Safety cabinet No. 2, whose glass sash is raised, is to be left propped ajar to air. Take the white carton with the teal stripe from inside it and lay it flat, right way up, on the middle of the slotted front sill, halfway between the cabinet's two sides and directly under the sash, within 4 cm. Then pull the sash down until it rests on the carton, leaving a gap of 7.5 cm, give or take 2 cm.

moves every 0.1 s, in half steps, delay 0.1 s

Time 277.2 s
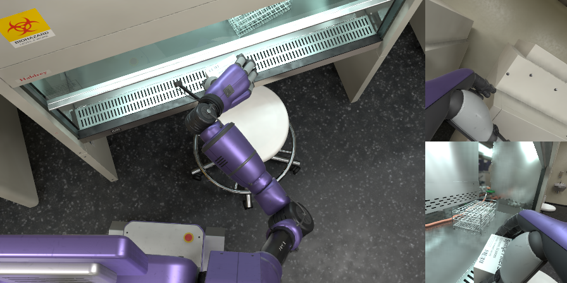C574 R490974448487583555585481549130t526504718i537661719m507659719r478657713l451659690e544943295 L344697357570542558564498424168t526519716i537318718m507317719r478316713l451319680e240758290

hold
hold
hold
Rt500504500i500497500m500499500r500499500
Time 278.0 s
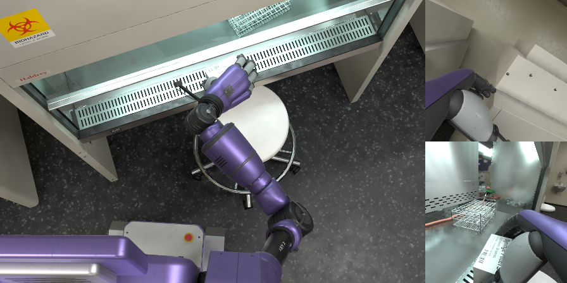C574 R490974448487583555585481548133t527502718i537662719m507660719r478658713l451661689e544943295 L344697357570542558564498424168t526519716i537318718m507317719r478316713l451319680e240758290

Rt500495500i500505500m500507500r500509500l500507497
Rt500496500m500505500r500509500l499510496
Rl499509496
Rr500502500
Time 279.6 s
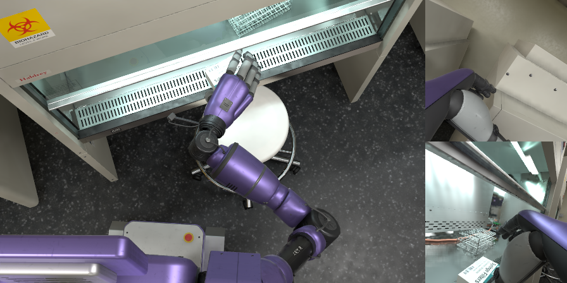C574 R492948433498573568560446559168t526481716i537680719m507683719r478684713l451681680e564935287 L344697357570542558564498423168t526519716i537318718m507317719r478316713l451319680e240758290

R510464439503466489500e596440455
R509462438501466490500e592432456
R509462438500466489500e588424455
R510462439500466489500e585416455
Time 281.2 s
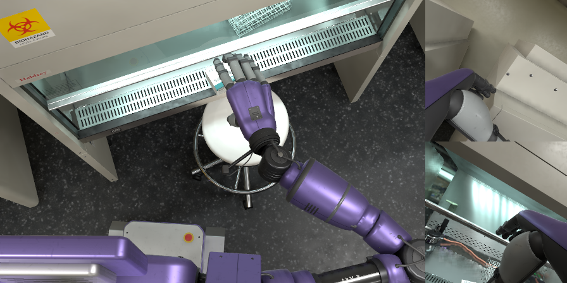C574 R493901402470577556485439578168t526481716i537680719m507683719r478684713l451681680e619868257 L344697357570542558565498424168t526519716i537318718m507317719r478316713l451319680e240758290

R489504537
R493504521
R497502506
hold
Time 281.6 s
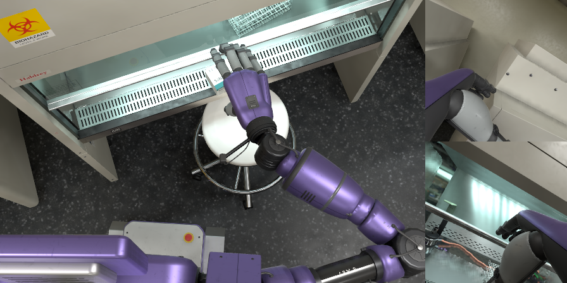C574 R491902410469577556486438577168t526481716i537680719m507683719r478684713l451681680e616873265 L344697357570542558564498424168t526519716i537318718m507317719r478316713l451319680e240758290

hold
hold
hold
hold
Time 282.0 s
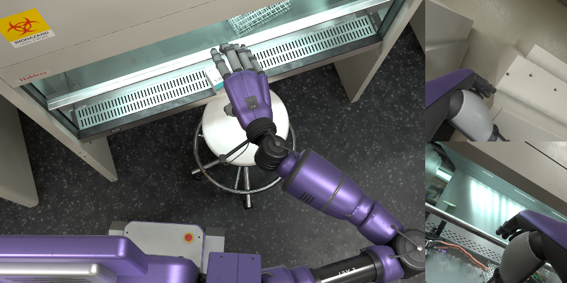C574 R491902410469576557486437576168t526481716i537680719m507683719r478684713l451681680e616874265 L344697357570542558564498424168t526519716i537318718m507317719r478316713l451319680e240758290

hold
hold
hold
hold
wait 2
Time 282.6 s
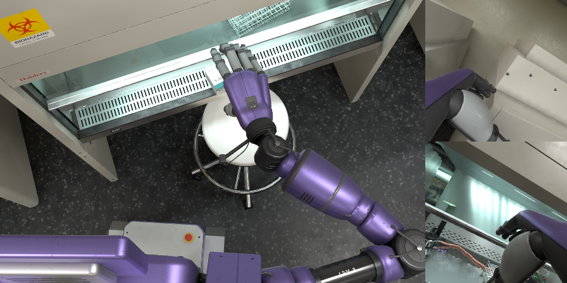C574 R491902410469576557486437576168t526481716i537680719m507683719r478684713l451681680e616874265 L344697357570542558564498424168t526519716i537318718m507317719r478316713l451319680e240758290

hold
R500510497
R500524497
R500538497
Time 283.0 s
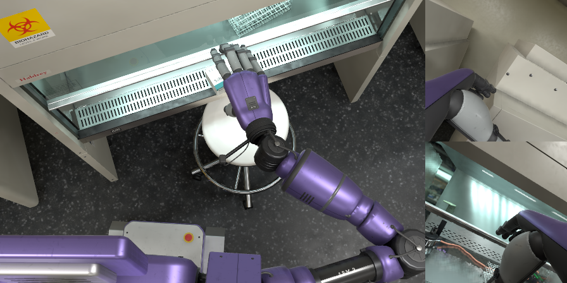C574 R491903410469576557486437577168t526481716i537680719m507683719r478684713l451681680e615874265 L344697357570542558564498424168t526519716i537318718m507317719r478316713l451319680e240758290

R500548497499500499500
R501568496e487530516
R501588499492500500500m500495501
R501602501489500500500m500493502r500496501
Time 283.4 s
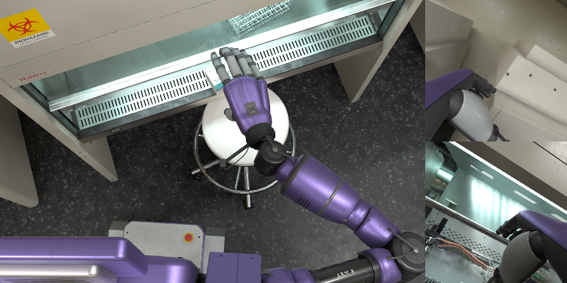C574 R491912410470574560486435574168t526481716i537683718m507688718r478688712l451681680e615879263 L344697356570542558564498424168t526519716i537318718m507317719r478316713l451319680e240758290

R503604500487500499500m500492502r500495502
R501602499486500500500m500492502r500495502
R501600499487500499500m500492502r500495501e480534523
R501598499487500499500
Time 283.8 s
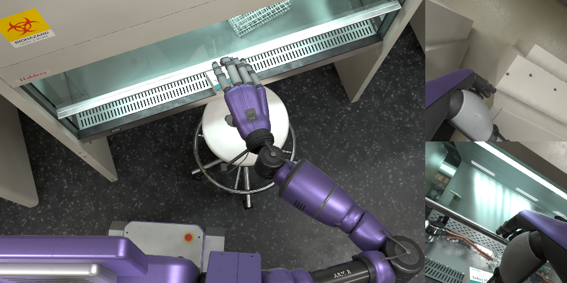C574 R491931410469576558486436576168t526481716i537681719m507685718r478685713l451681680e612888260 L344697357570542558564498423168t526519716i537318718m507317719r478316713l451319680e240758290

R501598499487500499500m500493502
R500598497i500502499m500493502r499496501
R500596497489500500500
R500590497m500493502e479530524
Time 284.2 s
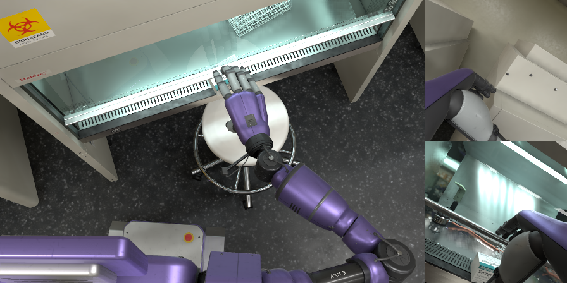C574 R491949410469577556485438577168t526481716i537679719m507684719r478684713l451681680e608897259 L344697357570542558564498424168t526519716i537318718m507317719r478316713l451319680e240758290

R500580497489500497500e482524527
R501566496i500506498r500498501e482522524
R501554496490502499500i500507498r500499501e483518525
R500542497i500506498r500500501e487512527
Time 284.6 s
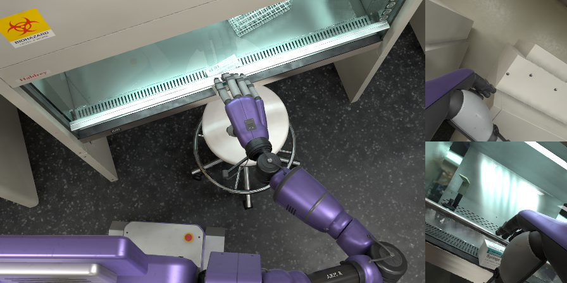C574 R491964410470579554484440579168t526481716i537679719m507682720r478682713l451681680e605905257 L344697357570542558564498424168t526519716i537318718m507317719r478316713l451319680e240758290

R500530497i500502499
R500520497i500499500m499495500r500501500
hold
Rr500501499
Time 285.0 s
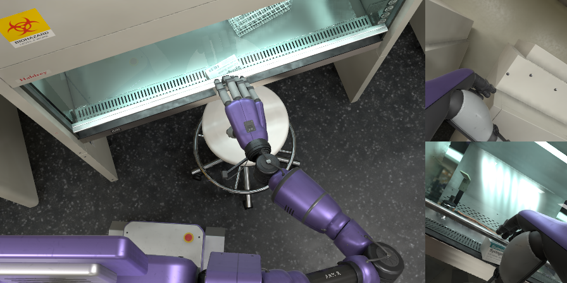C574 R491968410470579553484441579168t526481716i537683718m507682720r478683714l451681680e603907257 L344697357570542558564498424168t526519716i537318718m507317719r478316713l451319680e240758290

Rm500496500
R503504497
R503506497m500496501
R503510497
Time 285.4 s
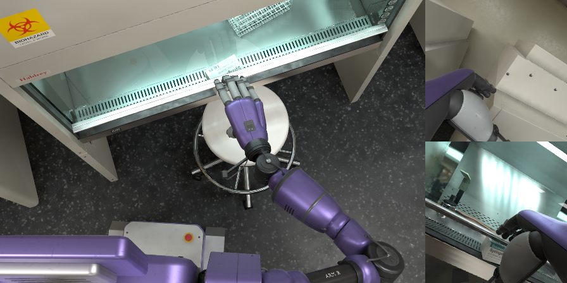C574 R491969410470580553484442580168t526481716i537683718m507683719r478684713l451681680e603907257 L344697357570542558564498424168t526519716i537318718m507317719r478316713l451319680e240758290

R501512496
R500514497
R501516499
R501518499
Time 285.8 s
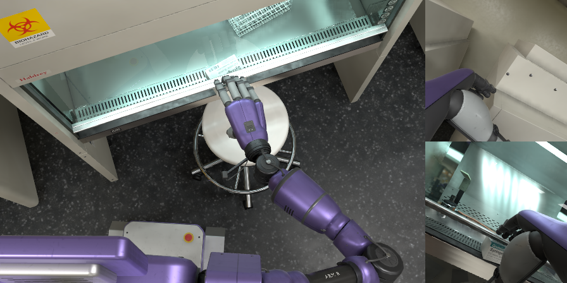C574 R491969410470579553484441579168t526481716i537683718m507684719r478684713l451681680e603908257 L344697357570542558564498424168t526519716i537318718m507317719r478316713l451319680e240758290

R503518497
R503518497
R501516499
R500518497
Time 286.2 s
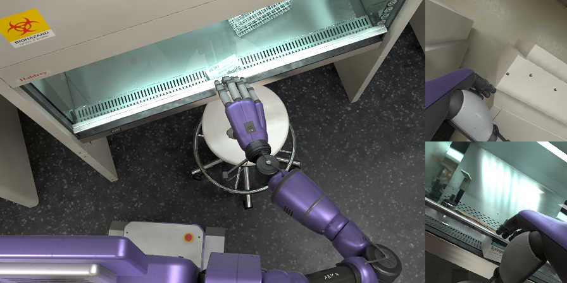C574 R492971410470579554484441579168t526481716i537683718m507684719r478684713l451681680e602909256 L344697357570542558564498424168t526519716i537318718m507317719r478316713l451319680e240758290

R500520497
R501498499500500500500
Rm499493502
hold
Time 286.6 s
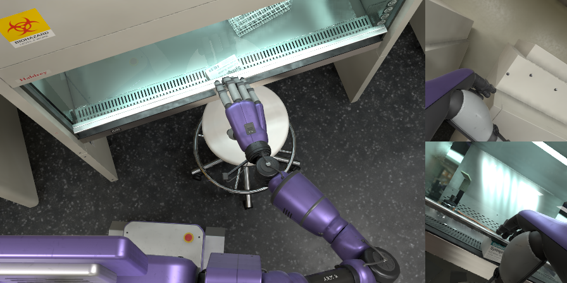C574 R492971410471578556484439577168t526481716i537683718m507682720r478684713l451681680e601912254 L344697357570542558564498424168t526519716i537318718m507317719r478316713l451319680e240758290

Rm499496501
Rm499498500 L499500496
hold
R500504497m499499500
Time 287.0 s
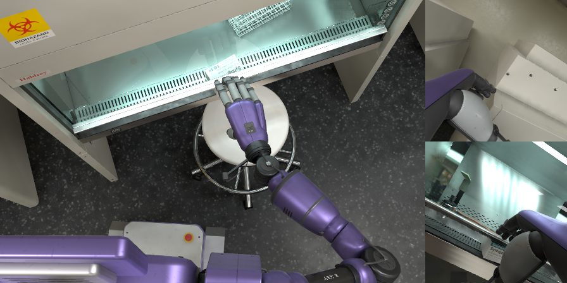C574 R492971410470578555484439578168t526481716i537683718m507681720r478684713l451681680e601911255 L344697357570542558564498424168t526519716i537318718m507317719r478316713l451319680e240758290

R501496496
R503478489494500500500
R507458476492500500500m500500501
R514444455490500499500m501502500
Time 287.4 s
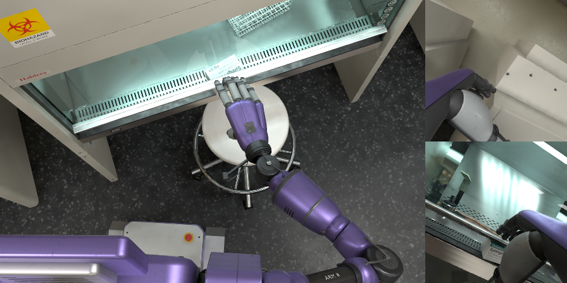C574 R492968408470579553484441579168t526481716i537683718m506680720r478684713l451681680e603909255 L344697357570542558564498424168t526519716i537318718m507317719r478316713l451319680e240758290

R518442436490498499500m501503499
R524446428492498497500e542418489
R524456428493496499500e535422484
R523468435493496499500
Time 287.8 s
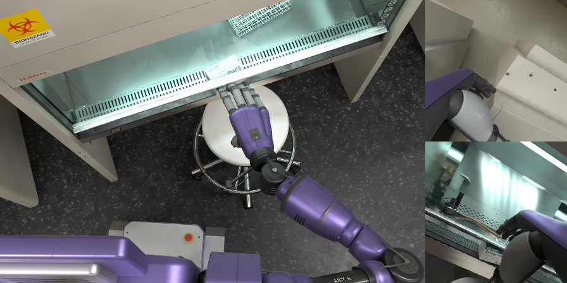C574 R496956395472583549484446583168t526481716i537683718m507683719r478684713l451681680e612892252 L344697357570542558564498423168t526519716i537318718m507317719r478316713l451319680e240758290

R518478445493496499500
R514486458493498499500
R510490470
R506496483
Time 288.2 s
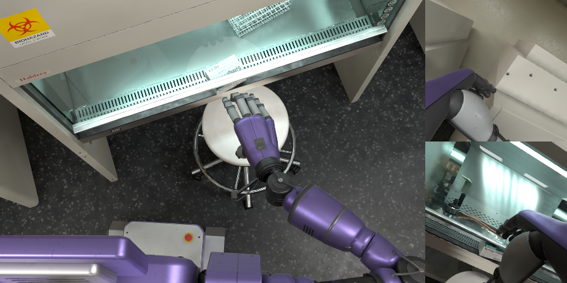C574 R500951384472584546483449584168t526481716i537683718m507683719r478684713l451681680e618879245 L344697357570542558564498423168t526519716i537318718m507317719r478316713l451319680e240758290

hold
hold
hold
R501498496
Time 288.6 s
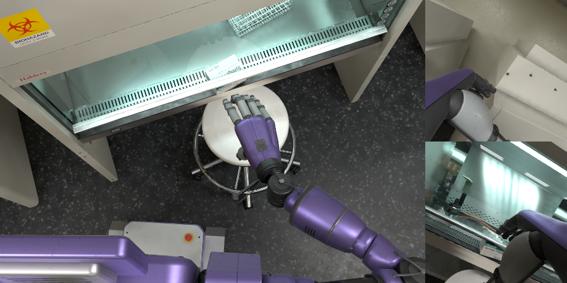C574 R500951383471585545483450585168t526481716i537683718m507683719r478684713l451681680e618876244 L344697357570542558564498424168t526519716i537318718m507317719r478316713l451319680e240758290

hold
R501498496
R503500494
hold
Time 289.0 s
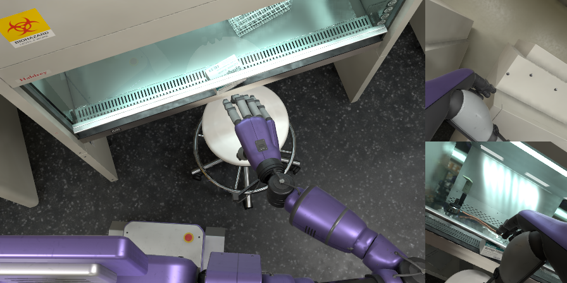C574 R500951383471585545483450585168t526481716i537683718m507683719r478684713l451681680e619876244 L344697357570542558564498424168t526519716i537318718m507317719r478316713l451319680e240758290

hold
hold
hold
hold
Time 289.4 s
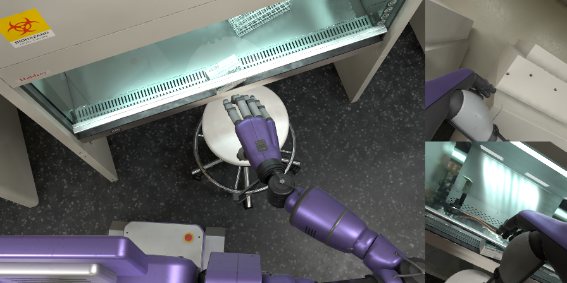C574 R500951383471585545483450585168t526481716i537683718m507683719r478684713l451681680e619876244 L344697357570542558564498424168t526519716i537318718m507317719r478316713l451319680e240758290

hold
hold
hold
hold
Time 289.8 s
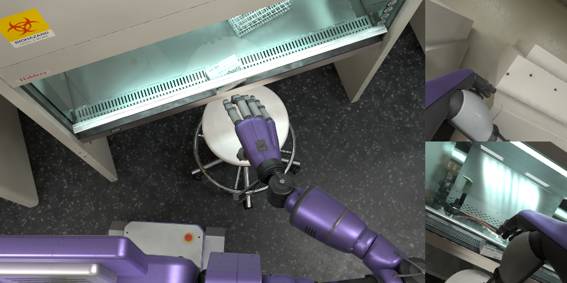C574 R500951383471585545483450585168t526481716i537683718m507683719r478684713l451681680e619876244 L344697357570542558564498424168t526519716i537318718m507317719r478316713l451319680e240758290

hold
hold
hold
hold
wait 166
done
